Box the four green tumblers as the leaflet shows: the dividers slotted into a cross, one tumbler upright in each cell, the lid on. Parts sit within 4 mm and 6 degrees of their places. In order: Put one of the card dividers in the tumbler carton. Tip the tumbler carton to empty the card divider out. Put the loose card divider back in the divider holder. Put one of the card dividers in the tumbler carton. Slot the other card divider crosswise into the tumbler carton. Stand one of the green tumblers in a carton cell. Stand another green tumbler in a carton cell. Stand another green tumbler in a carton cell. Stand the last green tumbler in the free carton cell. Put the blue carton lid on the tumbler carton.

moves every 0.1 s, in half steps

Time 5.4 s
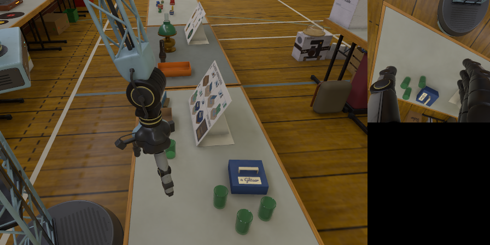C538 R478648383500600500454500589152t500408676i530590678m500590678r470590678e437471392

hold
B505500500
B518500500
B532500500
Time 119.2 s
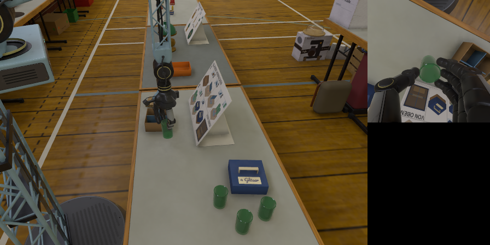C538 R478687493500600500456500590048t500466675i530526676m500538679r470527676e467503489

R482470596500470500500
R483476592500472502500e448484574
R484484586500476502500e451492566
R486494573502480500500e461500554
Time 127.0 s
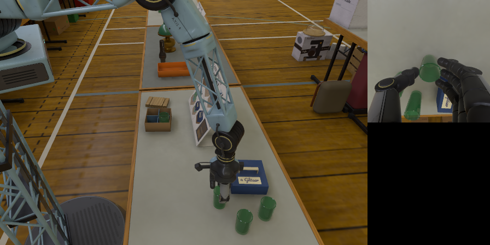C538 R534702401500600500501500600050t500466676i530529678m500539678r470529678e486530423

Rt500506497i500501499m500490498r500501498
hold
R500500500t500510497i500495499m500489498r500495499
R500498500t500509498
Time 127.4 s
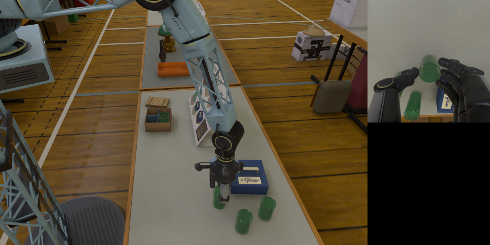C538 R534702401500600500501500600048t500466675i530530677m500538678r470529677e486530423

R500488500r500497500
R499474504500498500500i500498500m500488498
R489460524500494500500t500509498m500487498r500499500
R477456549500488500500
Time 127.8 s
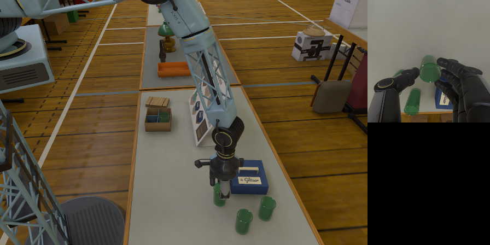C538 R534698402500600500500500600048t500466675i530527677m500538678r470527676e485525424

R468464575500484500500
R461476590500484502500
R455484597500486502500
R457484600500484500500
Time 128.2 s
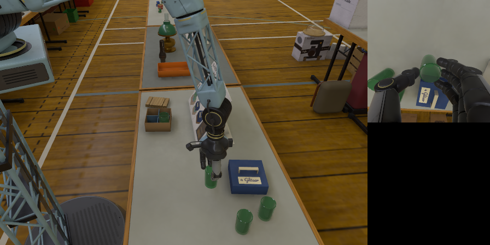C538 R526691421500600500488500599048t500467675i530527677m500538678r470526676e483515434

R455486597500484502500
R456484595500484502500
R455486597500484502500
R457484598502484500500
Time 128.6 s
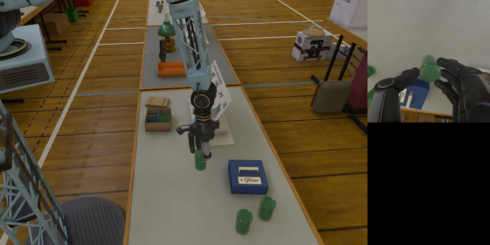C538 R516688442500600500476500597048t500467675i530527677m500538678r470526676e481509448

R457484598502486500500e482478572
R456484595500486502500e479478579
R457484598500484502500e477480577
R455484597500484500500
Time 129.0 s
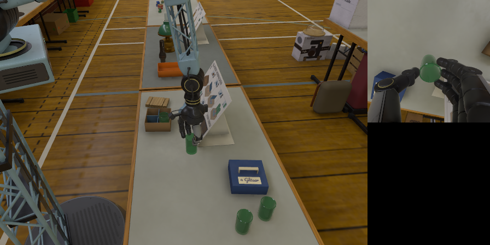C538 R508685460500600500467500594048t500467675i530527677m500538678r470526676e476504463

R456486595500484500500
R457484598500484500500
R457484600502484502500
R455484597502486502500
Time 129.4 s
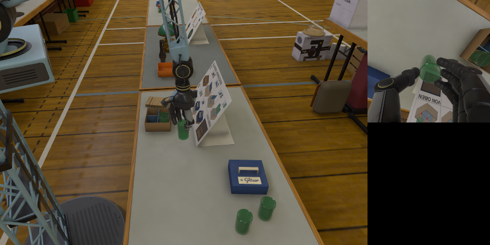C538 R498682484500600500455500589048t500467675i530527677m500538678r470526676e470500479

R456486595500486500500
R456486595500484500500
R455484597500484500500
R458484596500484500500e446488580
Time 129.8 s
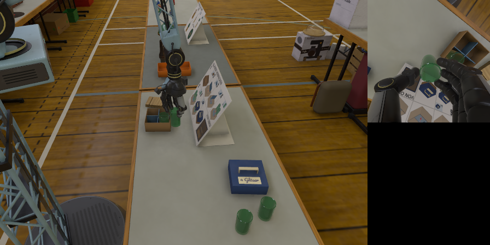C538 R488679505500600500445500583048t500467675i530527677m500538678r470526676e461498495

R457484598500484500500
R457486598500484500500
R458488592500486500500
R462494582500488500500
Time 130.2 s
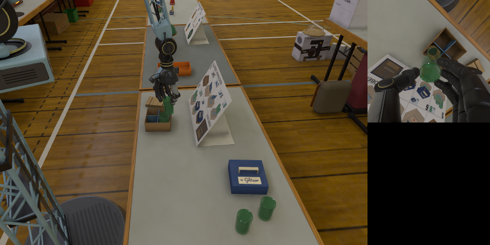C538 R480676523500600500437500577048t500467675i530527677m500538678r470526676e449496511

R469500569502490500500t500508499i500499500m500485497
R476506554502490500500
R483508536500492500500
R490508521500496500500
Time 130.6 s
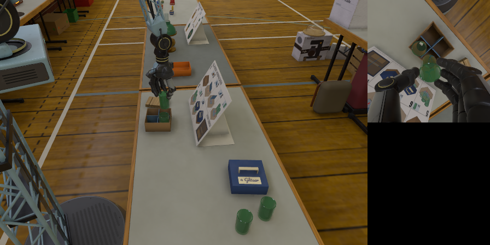C538 R474677537500600500431499572048t500466676i530526677m500538678r470526676e443498518

Rt500510498i500499500r500499500
hold
hold
R500498500
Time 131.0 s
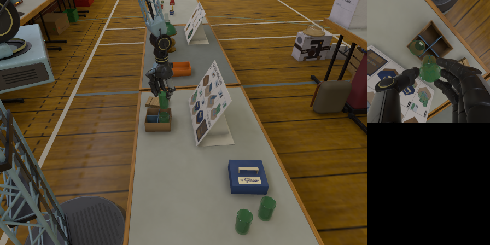C538 R473678538500600500430500571048t500466676i530526677m500538678r470525676e443498519

hold
hold
R502510500502500502500
R504524503501498504500
